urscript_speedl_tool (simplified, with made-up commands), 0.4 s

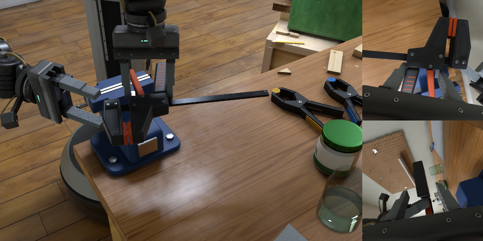R -154 457 559, 90 5 -43, -1 100 8, 60. L -58 448 594, 0 98 -20, -100 -1 -3, 66. Camera 620, 0 66 75, 100 0 0

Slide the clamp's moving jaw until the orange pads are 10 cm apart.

right: speedl(in_tool([-0.002, 0.000, 0.070, 0.02, -0.02, 0.01]), a=5)
right: rq_move(208)
left: speedl(in_tool([0.001, 0.000, 0.001, 0.00, 0.00, 0.00]), a=5)
left: rq_move(126)
